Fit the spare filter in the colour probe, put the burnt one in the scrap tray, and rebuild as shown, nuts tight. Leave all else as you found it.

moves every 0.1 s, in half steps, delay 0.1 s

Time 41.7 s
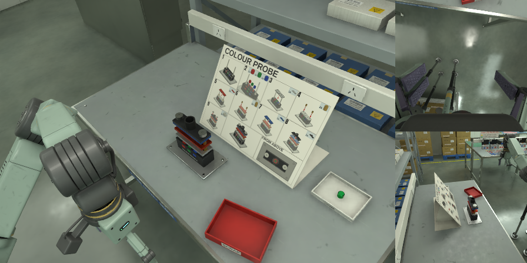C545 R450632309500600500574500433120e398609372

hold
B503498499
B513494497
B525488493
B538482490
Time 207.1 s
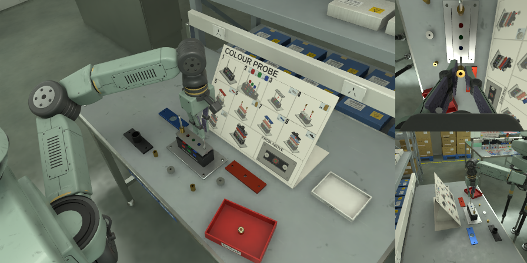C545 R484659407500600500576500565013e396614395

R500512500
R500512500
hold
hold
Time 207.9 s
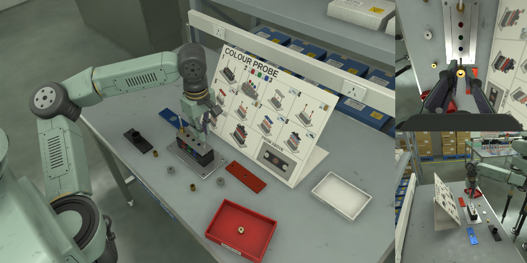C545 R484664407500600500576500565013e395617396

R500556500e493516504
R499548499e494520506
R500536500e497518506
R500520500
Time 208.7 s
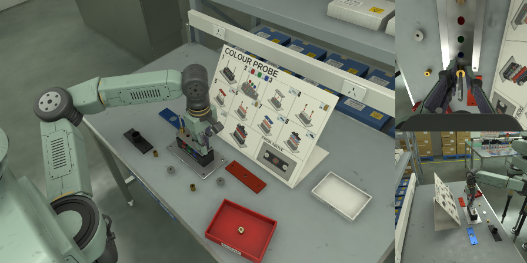C545 R484677407500600500576500566022e394621397

hold
hold
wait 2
R501476499
R506454497500500500528
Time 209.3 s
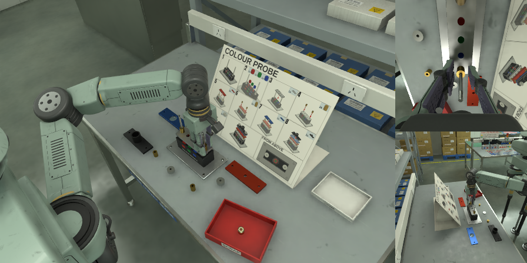C545 R484676407500600500576500566028e394620397

R518450490
R534466480
R555496470
R570520460
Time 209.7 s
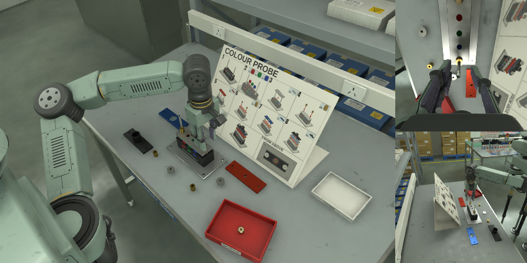C545 R489668404500600500576500566046e401616398

R576540457
R572548458
R568552463
R562552465501498499500
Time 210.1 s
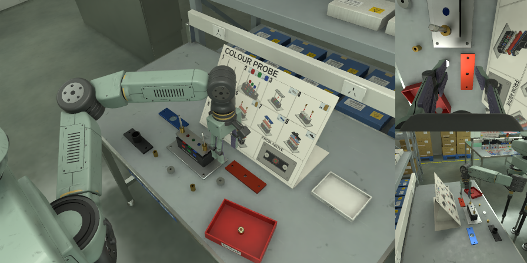C545 R504676395499600500576500566056e416618401

R549544473
R534532480
R518516490
hold
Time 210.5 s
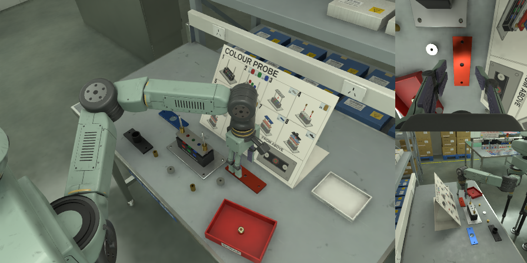C545 R513685390499600500575500566056e424621402

R500500500
hold
R500504500
R500524500
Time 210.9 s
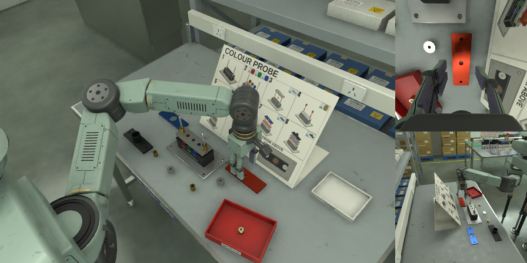C545 R513685390500600501575500566056e424621402

R500546500500502500500
R500552500
R500542500
R500524500
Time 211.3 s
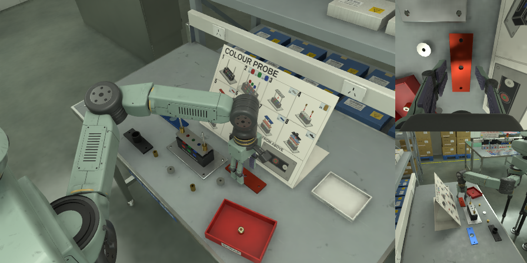C545 R513693390500600500576500566056e424625403

hold
hold
hold
R500500500500500500483
hold
